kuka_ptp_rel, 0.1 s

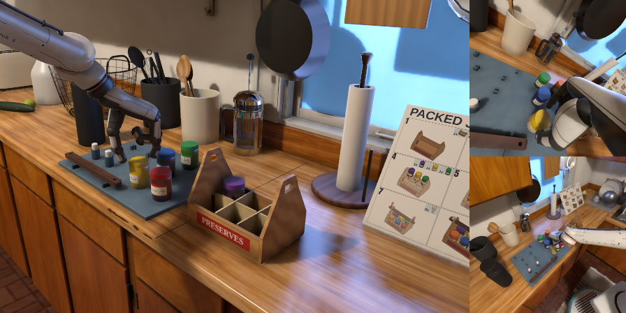R joints -30 8 110 -41 38 40, 600 260 105, -1 0 -100, 100 4 -1, 37, tips 21 26 177, 21 107 178, 9 62 105, -14 57 94, -31 56 85. Torso joints 503. Base. Camera 392 -695 495, 42 82 -38, 89 -45 2

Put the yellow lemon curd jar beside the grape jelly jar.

PTP_REL {A1 -0.01, A2 0.33, A3 0.33, A4 -0.46, A5 -0.64, A6 0.91}
GRIP(37.4)
